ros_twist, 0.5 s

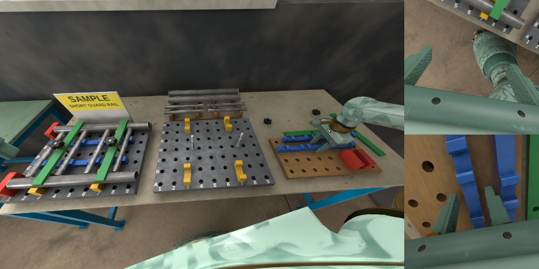R 340 -603 27, 1 0 -100, 98 -19 1, 39. L 348 332 327, 0 -1 -100, 0 -100 1, 110. Base. Head -15 51. Camera 141 -20 524, 61 -16 -77, -26 -97 0

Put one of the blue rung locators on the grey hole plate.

right_twist: {linear: {x: 0.000, y: 0.001, z: -0.023}, angular: {x: -0.02, y: 0.01, z: 0.00}}
right_gripper: {position: 0.000}
left_twist: {linear: {x: 0.000, y: 0.000, z: 0.000}, angular: {x: 0.00, y: 0.00, z: 0.00}}
left_gripper: {position: 0.110}
cmd_vel: {linear: {x: 0.000, y: 0.000}, angular: {z: 0.000}}
head: {pan: 0.00, tilt: 0.00}
